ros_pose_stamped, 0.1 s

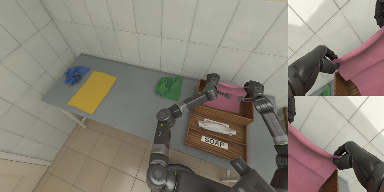R 741 -193 197, 55 3 -84, 83 7 55, 2, tips 16 43 122, 21 60 125, 4 61 124, -13 56 121, -28 59 109. L 743 17 196, 54 -5 -84, -83 10 -55, 1, tips 16 -42 123, 20 -59 126, 5 -57 125, -13 -51 122, -28 -53 109. Base. Camera 10 220 1010, 48 24 -84, 34 -94 -7
right_pose: {position: {x: 0.7413, y: -0.1932, z: 0.1970}, orientation: {x: 0.649, y: 0.705, z: 0.204, w: 0.201}}
right_gripper: {position: 0.0024}
right_thumb: {thumb_x: 0.0159, thumb_y: 0.0434, thumb_z: 0.1216}
right_index: {index_x: 0.0206, index_y: 0.0603, index_z: 0.1254}
right_middle: {middle_x: 0.0040, middle_y: 0.0613, middle_z: 0.1241}
right_ring: {ring_x: -0.0127, ring_y: 0.0562, ring_z: 0.1212}
right_little: {little_x: -0.0278, little_y: 0.0588, little_z: 0.1092}
left_pose: {position: {x: 0.7431, y: 0.0175, z: 0.1957}, orientation: {x: -0.639, y: 0.715, z: -0.207, w: 0.196}}
left_gripper: {position: 0.0013}
left_thumb: {thumb_x: 0.0160, thumb_y: -0.0415, thumb_z: 0.1226}
left_index: {index_x: 0.0205, index_y: -0.0586, index_z: 0.1258}
left_middle: {middle_x: 0.0045, middle_y: -0.0570, middle_z: 0.1253}
left_ring: {ring_x: -0.0126, ring_y: -0.0514, ring_z: 0.1216}
left_little: {little_x: -0.0279, little_y: -0.0534, little_z: 0.1091}
base: {forward: 0.0000, left: 0.0000, turn_left: 0.000}

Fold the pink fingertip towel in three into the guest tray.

right_pose: {position: {x: 0.7483, y: -0.1940, z: 0.1848}, orientation: {x: 0.644, y: 0.701, z: 0.216, w: 0.218}}
right_gripper: {position: 0.0000}
right_thumb: {thumb_x: 0.0171, thumb_y: 0.0524, thumb_z: 0.1181}
right_index: {index_x: 0.0202, index_y: 0.0508, index_z: 0.1222}
right_middle: {middle_x: 0.0041, middle_y: 0.0596, middle_z: 0.1233}
right_ring: {ring_x: -0.0127, ring_y: 0.0566, ring_z: 0.1211}
right_little: {little_x: -0.0277, little_y: 0.0596, little_z: 0.1092}
left_pose: {position: {x: 0.7511, y: 0.0177, z: 0.1847}, orientation: {x: -0.635, y: 0.710, z: -0.223, w: 0.209}}
left_gripper: {position: 0.0000}
left_thumb: {thumb_x: 0.0164, thumb_y: -0.0534, thumb_z: 0.1180}
left_index: {index_x: 0.0201, index_y: -0.0476, index_z: 0.1220}
left_middle: {middle_x: 0.0043, middle_y: -0.0540, middle_z: 0.1235}
left_little: {little_x: -0.0278, little_y: -0.0538, little_z: 0.1091}
